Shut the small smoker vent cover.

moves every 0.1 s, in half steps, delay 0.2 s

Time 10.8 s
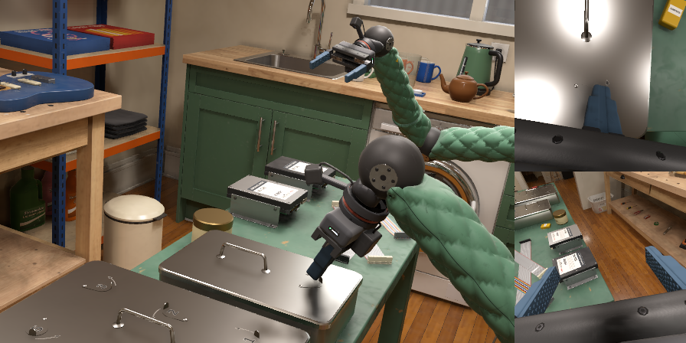C519 R555571668434536434427491568110e662637763 L535615466466591524557500582000e651641426

L499442508498466501537
L500434500500464503500
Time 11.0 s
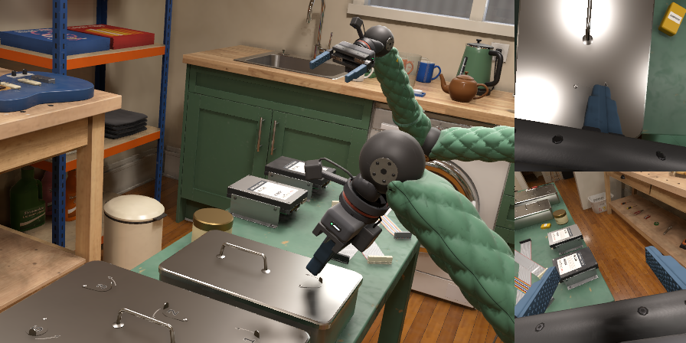C519 R555571668434536434427490568110e662637763 L535613467465591522552500585000e650640426

L503430490500462503540
L505434481500462503540
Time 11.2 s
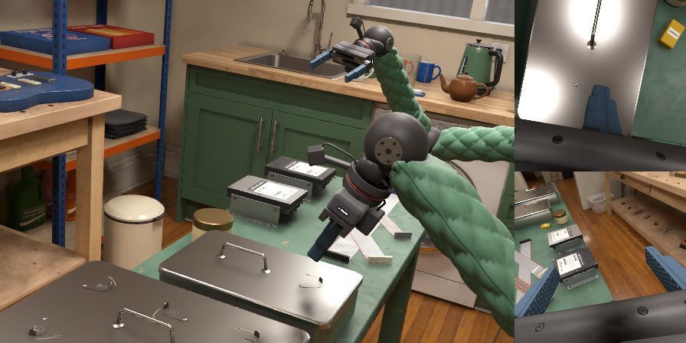C519 R555571668434536434427491568110e662637763 L535606468462591517540500591000e648637425

L503436475500462503540
L504448472500462503540e486466495
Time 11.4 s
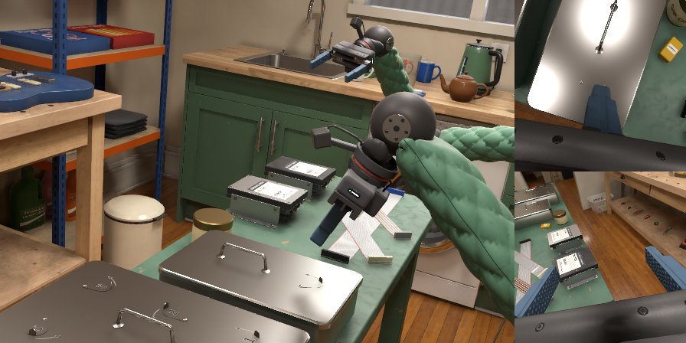C519 R555571668434536434428491568110e662637763 L535599466459590511527501596000e645634425

L506458475500466503540e498464491
L505474484500478503540
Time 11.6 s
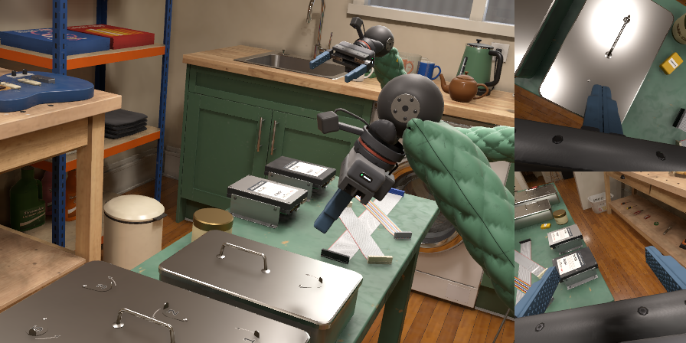C519 R555571668434536434428491568110e662637763 L535593463457590505513501599010e643631425

L504488495500492500540
L501496502500498500540
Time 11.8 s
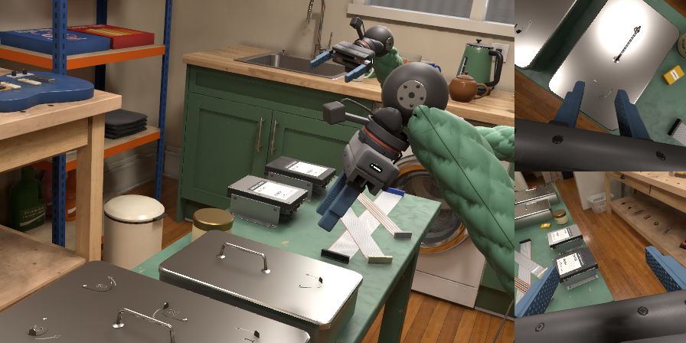C519 R555571668434536434427490568110e662637763 L535590460455589500501501600060e643627424

L501498502500500500530
hold
